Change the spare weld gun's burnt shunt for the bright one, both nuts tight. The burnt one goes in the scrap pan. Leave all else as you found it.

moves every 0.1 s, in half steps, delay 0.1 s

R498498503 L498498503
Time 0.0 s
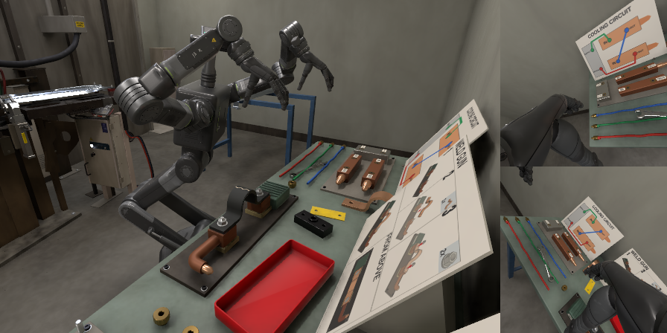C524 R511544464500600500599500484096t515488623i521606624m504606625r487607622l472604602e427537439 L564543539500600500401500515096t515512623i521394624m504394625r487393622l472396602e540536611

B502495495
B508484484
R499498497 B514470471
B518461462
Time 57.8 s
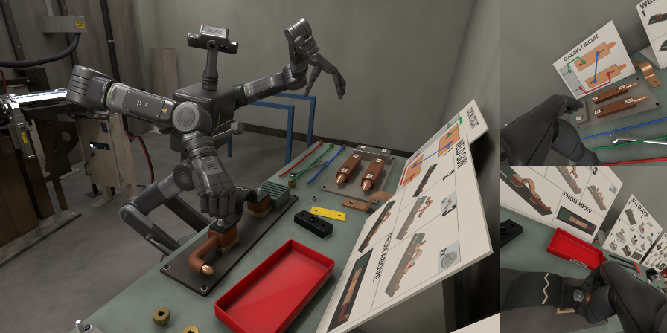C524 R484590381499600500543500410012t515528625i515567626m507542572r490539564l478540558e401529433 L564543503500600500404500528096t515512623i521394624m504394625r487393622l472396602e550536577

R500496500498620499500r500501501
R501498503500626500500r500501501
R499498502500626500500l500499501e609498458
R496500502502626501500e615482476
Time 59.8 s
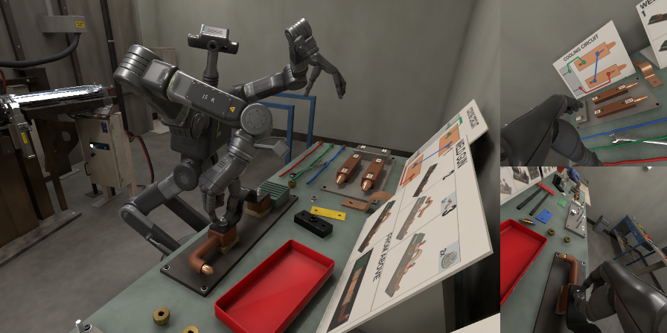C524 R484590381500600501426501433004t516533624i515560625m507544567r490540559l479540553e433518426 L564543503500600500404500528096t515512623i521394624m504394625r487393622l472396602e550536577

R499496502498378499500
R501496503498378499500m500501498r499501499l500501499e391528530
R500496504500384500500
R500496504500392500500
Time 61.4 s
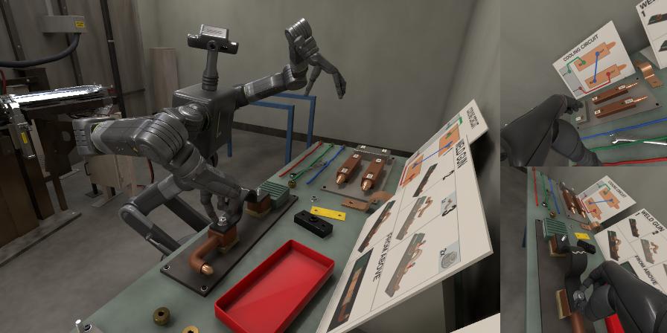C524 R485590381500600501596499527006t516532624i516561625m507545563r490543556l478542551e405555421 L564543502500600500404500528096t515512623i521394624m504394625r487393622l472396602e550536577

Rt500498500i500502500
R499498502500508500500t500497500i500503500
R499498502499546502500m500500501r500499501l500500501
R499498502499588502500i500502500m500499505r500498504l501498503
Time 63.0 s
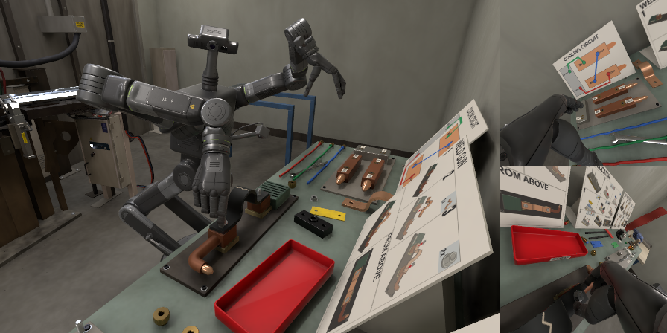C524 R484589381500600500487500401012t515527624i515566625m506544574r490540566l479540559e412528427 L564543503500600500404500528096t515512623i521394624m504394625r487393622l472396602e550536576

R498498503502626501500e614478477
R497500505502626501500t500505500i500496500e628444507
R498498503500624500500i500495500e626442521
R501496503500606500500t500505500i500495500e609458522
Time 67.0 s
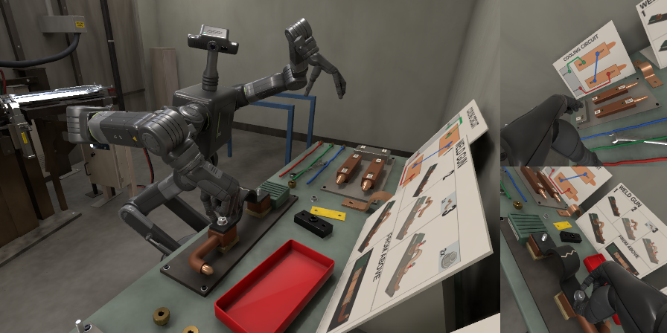C524 R484590381499600500598501481011t516529624i516565625m507544566r490541559l478541553e397548427 L564543503500600500404500528096t515512623i521394624m504394625r487393622l472396602e550536577

R501498503498594499500i500501500m500498504r500500502l501498503
R501498503498592499500t500499500m500500502r500500502l501499503
R501498503500594500500m500500502r500500502
R501496503501598498500r500500502l500500502e547462489
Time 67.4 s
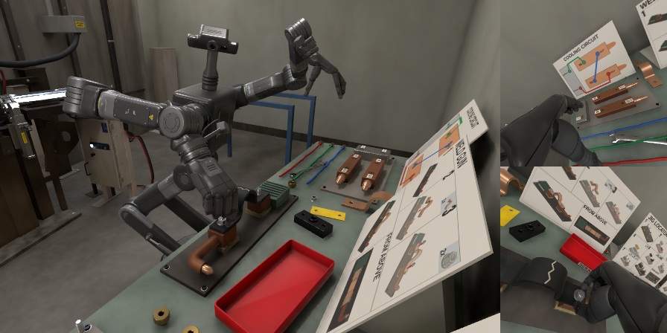C524 R484590381499600500567500426011t515528624i515567625m507541571r490540562l479539557e397533434 L564543503500600500404500528096t515512623i521394624m504394625r487393622l472396602e550536576

R502496501499604497500m499501502r500500502
R502498501498612499500r500500502
R500498500500622500500
R499498502500624500500m500501501
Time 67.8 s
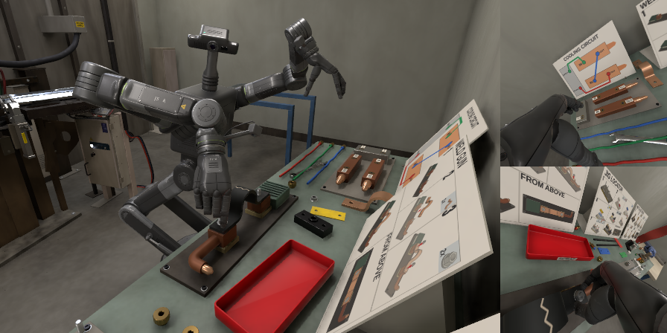C524 R484589381500600500505500400012t515528624i515567625m506542573r490540565l478539559e408526430 L564543503500600500404500528096t515512623i521394624m504394625r487393622l472396602e550536576

R499498502500626500500m500501501e609494462
R498498503502624501500m500501501e614482477
R498498503502624501500t500505500i500495500m500501501e621462499
R498498503500622500500e620460512
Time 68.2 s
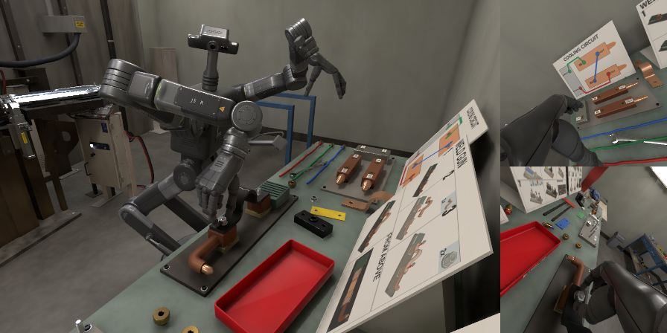C524 R484590381500600500422500437012t515528624i515567625m506543574r490540566l478539559e434522423 L564543503500600500404500528096t515512623i521394624m504394625r487393622l472396602e550536576

R500496504500602500500i500495500e600470514
R501496503500560500500t500499500i500495500
Rt500501500i500498500
Rt501505499i501494498m500500499l500500499
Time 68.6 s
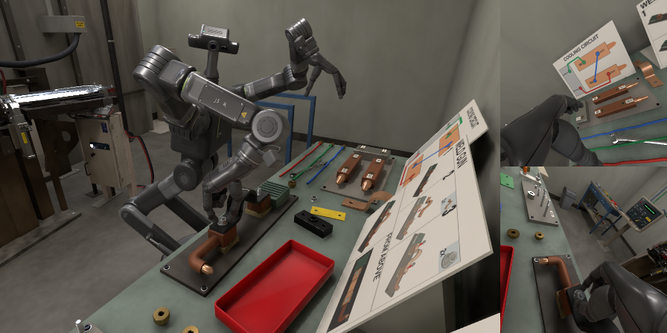C524 R485589381499600500401499488006t515531624i515562626m506544574r490540566l478539559e447518425 L564543503500600500404500528096t515512623i521394624m504394625r487393622l472396602e550536577

Rt501509498i502491497m500500497r500500497l501500497
Rt501510497i502490496
Rt501511497i502488497m500500497r500500497l501501497
R498496503500494500500i501488496m500500497r500500497l501501498
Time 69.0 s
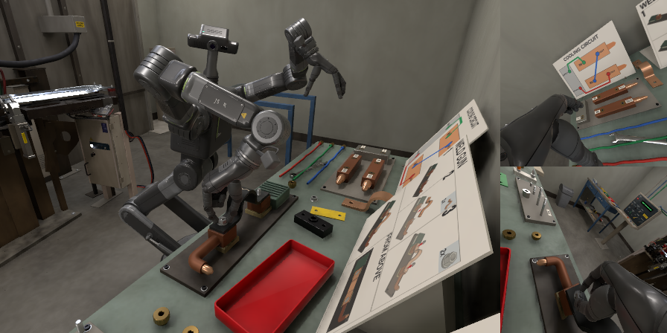C524 R484590381500600500401500489004t515533624i516561625m506544572r490540563l479539557e447518425 L564543503500600500404500528096t515512623i521394624m504394625r487393622l472396602e550536577

R498496503498458499500m500500497l500500498
R499498502498416499500m500500497r500500497l500500498
R499496502500386500500m500500497l500500498
R498496503500378500500m500500497r500501497l500501498e400500515
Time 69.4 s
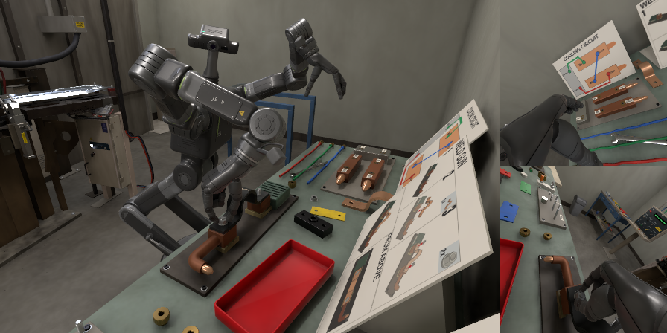C524 R484590381500600500407500464004t516533624i516560625m506544568r490540560l479540554e442517426 L564543503500600500404500528096t515512623i521394624m504394625r487393622l472396602e550536577

R499496502500376500500
R501496503500378500500m500500497r500501498l500501498e386516523
R501496503500378500500
R500496504500380500500
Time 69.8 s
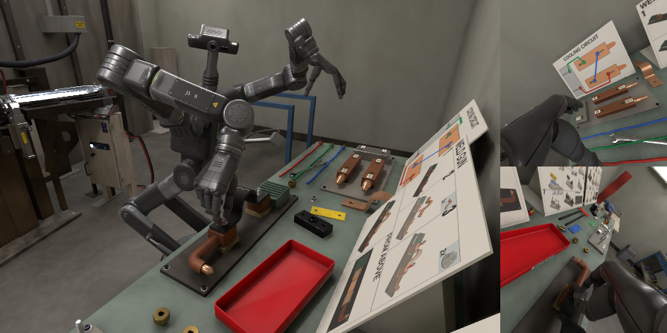C524 R484590381500600500463500407004t516533624i516560625m506544565r490541557l478541552e421519429 L564543503500600500404500528096t515512623i521394624m504394625r487393622l472396602e550536576

R500498504498386499500t499511497i502489497m500501499r499501499l500501500e405536527
R500498504498394499500
R498496503500400500500
R499498502500406500500e451568495
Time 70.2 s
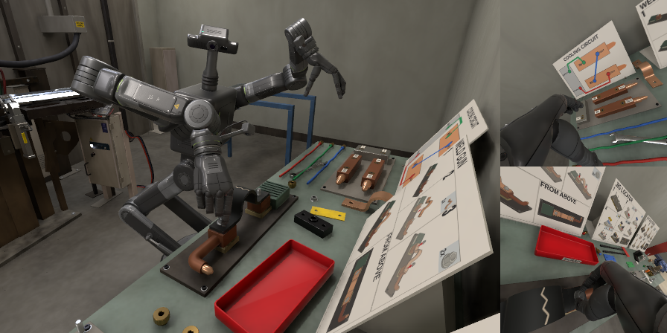C524 R484589381500600500538500407004t516534624i516561626m506545563r490542556l478542551e403525434 L564543503500600500404500528096t515512623i521394624m504394625r487393622l472396602e550536576

R499498502500410500500e462594478
R499498502500408500500
R499498502500402500500
R499498502500398500500
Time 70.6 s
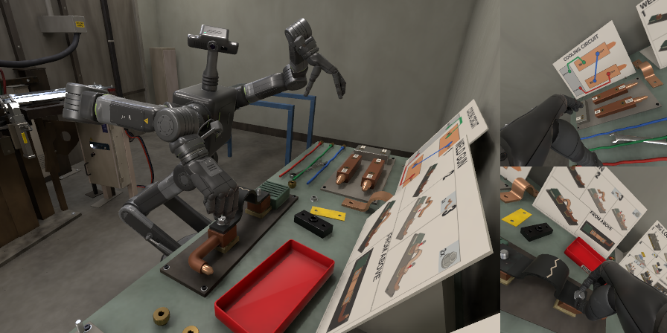C524 R484589381500600500588500453004t515534624i516561626m506545563r490542556l478542551e395544430 L564543503500600500404500528096t515512623i521394624m504394625r487393622l472396602e550536576

R501498503500388500500
R501498503498394499500t500506498i501492498
R501498503498428499500t500501500i500498500
R501496503499468502500t500499500i500501500
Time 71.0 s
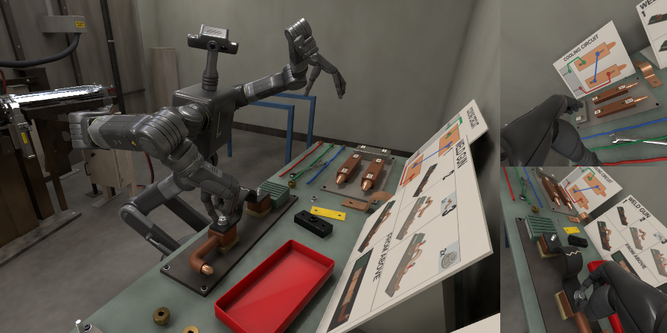C524 R484589381501600501599499514005t515533624i516560626m506545563r490542556l478542551e402554423 L564543503500600500404500528096t515512623i521394624m504394625r487393622l472396602e550536577

R498498503499490502500i500502500
Rt500499500i500503500
Rt500499500i500503500
R499496502499514502500t499496500i499504500m500500502r500499502l500499501
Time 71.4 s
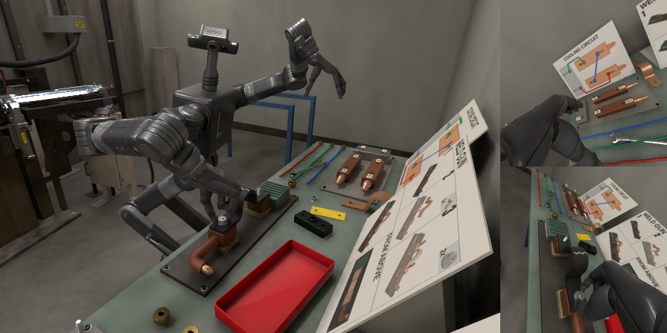C524 R484589382500600500596499528008t516531625i516563626m506545563r490542556l478542551e405555421 L564543503500600500404500528096t515512623i521394624m504394625r487393622l472396602e550536577

R499498502499556502500m500498506r501497503l501498505
R499496502500594500500m500499504r500499506l500499503
R498496503498608499500m500498505r500500504l501498503
R498494503498606499500m500498504r500499503l501498503
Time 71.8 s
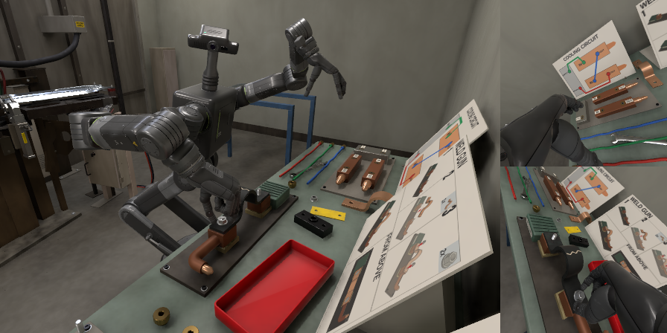C524 R484590381499600501599501488013t515527625i515567626m507544567r490540561l478540555e397548428 L564543503500600500404500528096t515512623i521394624m504394625r487393622l472396602e550536577

R501496503498600499500m500499504r500500502
R501496503498594499500r500500502e506426528
R501498503498592499500m500501502r500500502l500500502
R501498503498594499500r500500502
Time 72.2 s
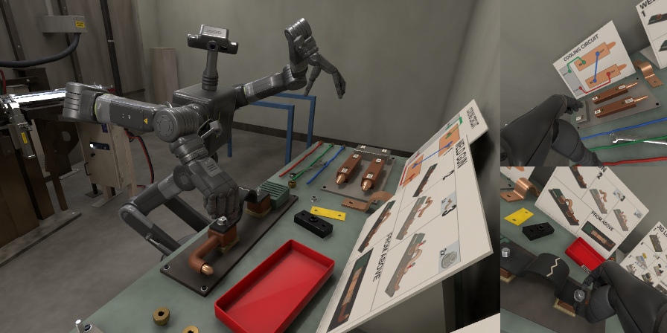C524 R484589381499600500576501435012t515527625i515567626m507542572r490540564l479538558e396536433 L564543503500600500404500528096t515512623i521394624m504394625r487393622l472396602e550536576

R501498503501598498500m500501502e546464487
R502496501499604497500l500501501
R502496501498614499500
R500498500500622500500
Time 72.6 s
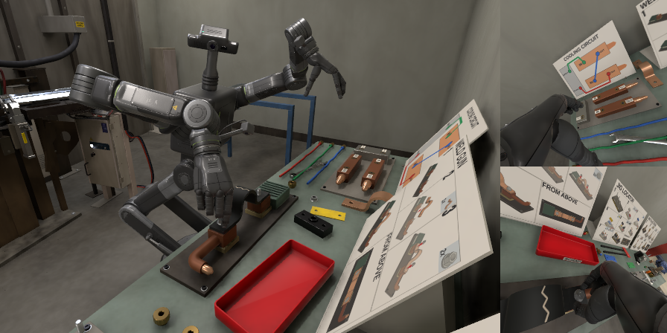C524 R484589382500600500522500402013t515527625i515567626m507543574r490540566l478539559e404528431 L564543503500600500404500528096t515512623i521394624m504394625r487393622l472396602e550536576

R499498502500624500500e604496455
R499500502500624500500
R498498503502624501500e616478481
R497500505502624501500t500506500i501492500e624454505
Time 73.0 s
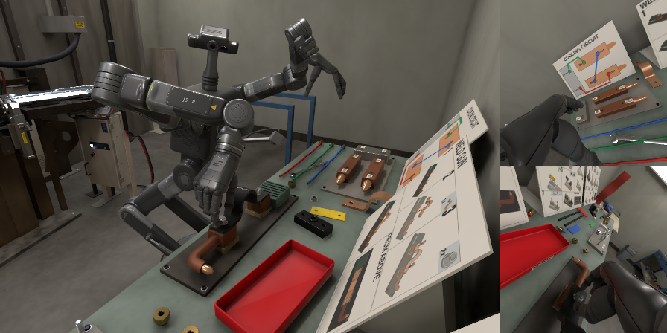C524 R484589381500600499444499417013t515527625i515567626m507543574r490540566l478539560e423526423 L564543503500600500404500528096t515512623i521394624m504394625r487393622l472396602e550536576

R498496503500624500500e625448520
R501494503498600499500t500506500i501492500e601464519
R501496503500556500500t500502499i500495499
Rt501506498i501491497m500500499r500500499l501500499
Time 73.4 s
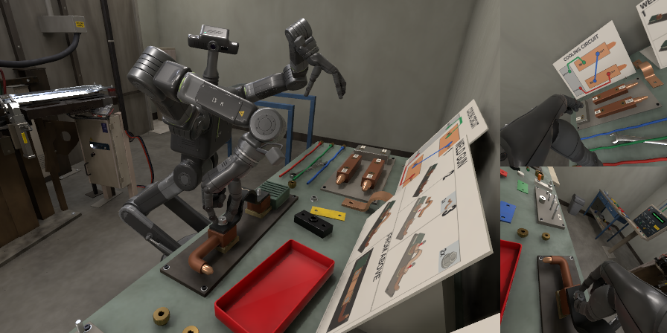C524 R484589381499600500402499482006t515531625i516561627m507543574r490540566l478539560e446518425 L564543503500600500404500528096t515512623i521394624m504394625r487393622l472396602e550536576

Rt502508498i502488496m500500497r500500497l501500497
Rt501510497i502487496
Rt501512497i502487496m500500497r500500497l501500497
Ri502486495m500500497r500500497
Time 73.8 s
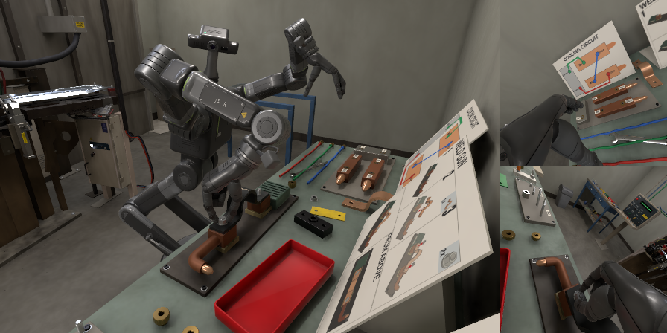C524 R484589381499600500401499489004t515532624i516560626m507543571r490540563l479539557e448518426 L564543503500600500404500528096t515512623i521394624m504394625r487393622l472396602e550536576

R501498503499492497500m500500497l500500498
R499498502499454497500m500500497r500500497l500500498
R499496502501412498500
R499496502500384500500m500500497r500501497l500501498e412490513
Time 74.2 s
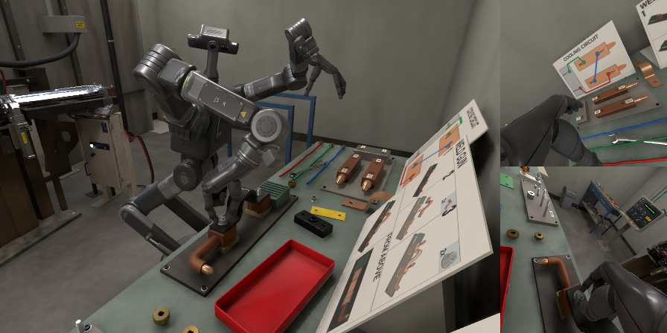C524 R484589381500600500402500480004t515533624i515560626m507544568r490540560l479539555e446517426 L564543503500600500404500528096t515512623i521394624m504394625r487393622l472396602e550536576

R501498503500376500500
R501498503498374499500m500500497l500501498e387508518
R500498504498376499500
R500496504498376499500m500501498r500501499l500501499
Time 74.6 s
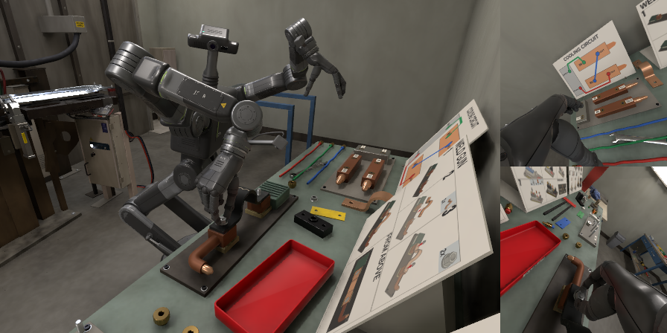C524 R484589381500600500454500411004t515532625i516559626m507544564r490540557l478541552e421518430 L564543503500600500404500528096t515512623i521394624m504394625r487393622l472396602e550536576

R500498504500378500500e393534527
R500498504500386500500
R500498504500394500500t501512496r499502499
R500498504500402500500
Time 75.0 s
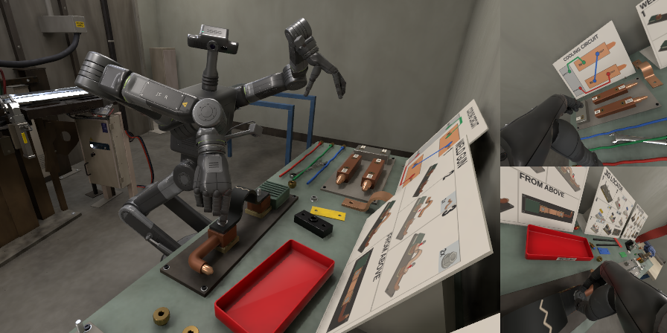C524 R484589381500600500523500403004t515533625i515560626m507545563r490541556l478541551e406522434 L564543503500600500404500528096t515512623i521394624m504394625r487393622l472396602e550536576

R498498503500406500500e449572494
R499498502501408498500e460596477
R499498502501408498500
R500498504500404500500
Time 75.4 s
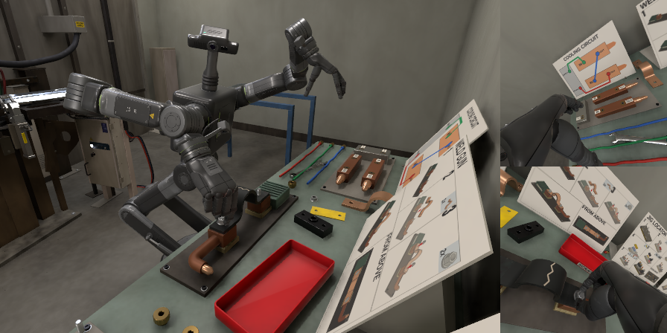C524 R484589381500600500581500442004t516533624i515560626m507545563r490543556l478541551e395541431 L564543503500600500404500528096t515512623i521394624m504394625r487393622l472396602e550536577

R500498504499398502500
R500498504499388502500
R499496502500396500500t500507498i501491497
R499496502500432500500t500501500i500499500
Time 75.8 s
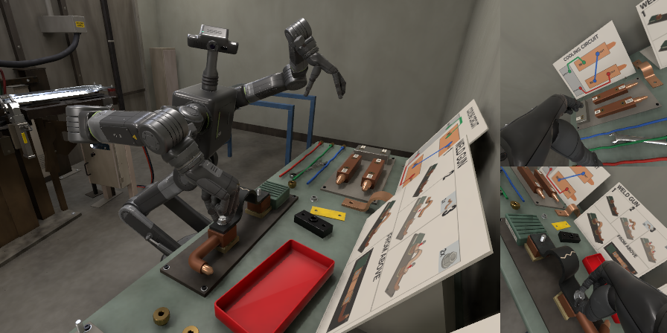C524 R484589381500600500600500498004t516533624i515560626m507545563r490543556l478541551e399551425 L564543503500600500404500528096t515512623i521394624m504394625r487393622l472396602e550536577

R499498502500470500500t501500500i500501500
Rt501499500i500502500
R498498503t500498500i500502500
Rt500498500i500502500
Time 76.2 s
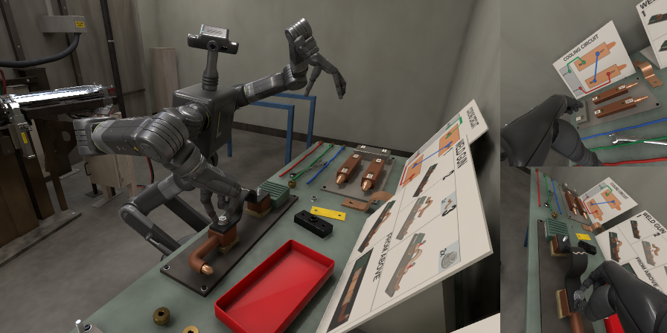C524 R484589381500600500596500528007t516531625i515562626m507545563r490543556l478541551e405555421 L564543503500600500404500528096t515512623i521394624m504394625r487393622l472396602e550536577

R499498502500516500500t500496500i499506500m500500502r500499502l500499502
R499498502500554500500t500498500i500504500m500500504r500499504l501497503
R498496503499590502500i500502499m500497506r501497505l501498505
R498496503497606501500m499499507r500499506
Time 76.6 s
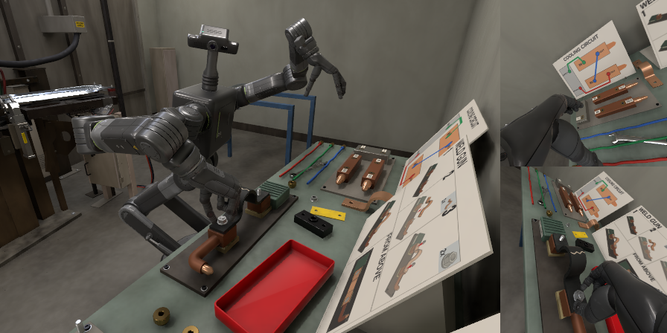C524 R485589381500600501599500515013t516528625i515567626m507545565r490542558l478540553e402553423 L564543502500600500404500528096t515512623i521394624m504394625r487393622l472396602e550536577

R498494503498604499500l501499503
R499496502499600497500m500501504r500501503l500500502e485428538
R501496503498596499500m500500502r500500502l500500502
R502498501498594499500m500500502r500500502
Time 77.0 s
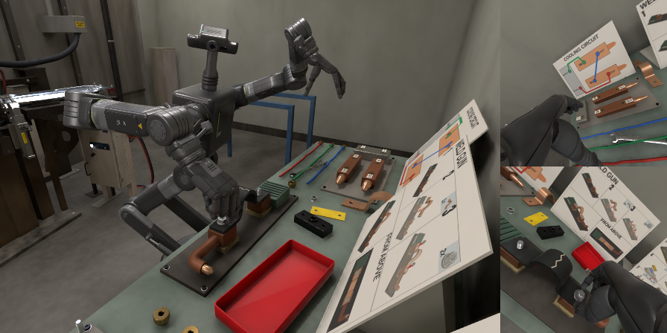C524 R484589381499600501586501449012t516528625i515567625m506543572r490541564l479538558e395540431 L564543503500600500404500528096t515512623i521394624m504394625r487393622l472396602e550536577

R501498503498594499500l500500501
R501496503498598499500
R501496503500604500500
R502496501500610500500t500505500i500497500
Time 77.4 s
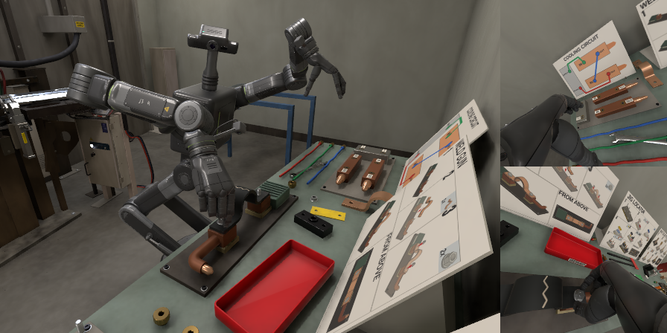C524 R484589382499600500539500408012t516528625i515567625m506543574r490541566l478539559e402527434 L564543503500600500404500528096t515512623i521394624m504394625r487393622l472396602e550536576

R502498501498614499500i500496500
R501498503498598499500t499505500i500496500
R499498502500558500500t499505500i500496500
R498498503501522498500t499500500i500496500
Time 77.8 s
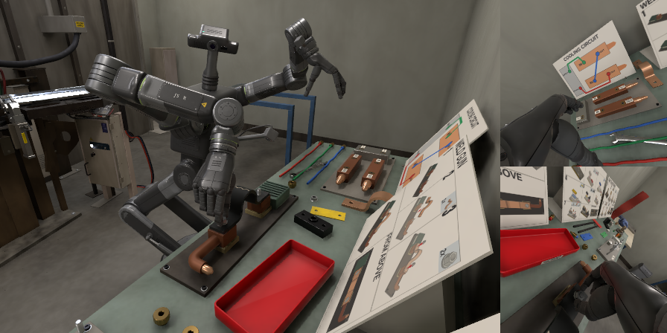C524 R484589381500600499468499405006t515532625i515563625m506543574r490541566l478539559e418523427 L564543503500600500404500528096t515512623i521394624m504394625r487393622l472396602e550536576

Rt501502499i500499500
Rt501507498i501495499m500500499r500500499
R499498502t501511497i501491497m500500497r500500497l501501498
Rt501512496i502489496l501501497
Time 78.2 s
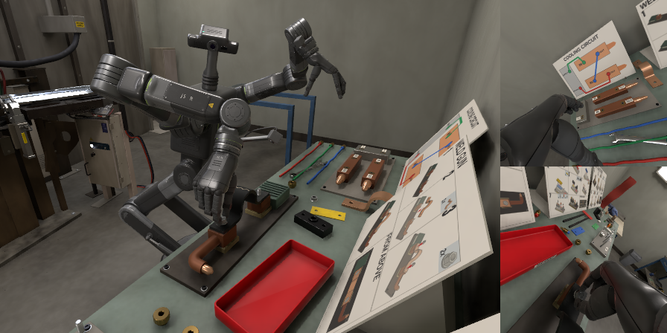C524 R484589382500600500459500409004t515533624i516562626m506543574r490541566l478539559e420523427 L564543503500600500404500528096t515512623i521394624m504394625r487393622l472396602e550536576

R499498502500496500500m500500497r500500497
R499498502500466500500t501512496m500500497r500500497l501501498
R499496502500426500500i501489497m500500497l501501498
R498496503500396500500m500500497r500500497l500500498
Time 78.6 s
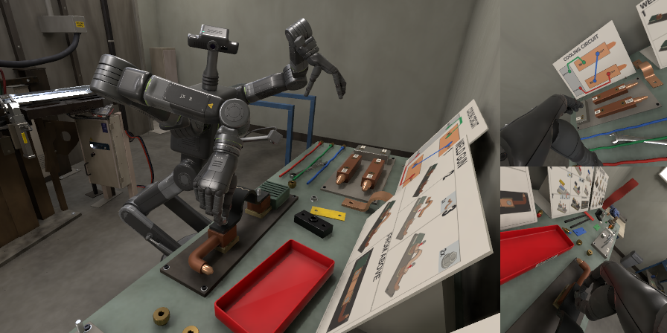C524 R484589381500600500466500406003t515534624i516561625m506543570r490541562l479540556e418523427 L564543503500600500404500528096t515512623i521394624m504394625r487393622l472396602e550536577

R498496503500388500500m500500497l500500498e415524534
R499498502498392499500m500500497r500501497l500500498
R499498502498400499500
R499498502498404499500m500501497r500501498l500501498
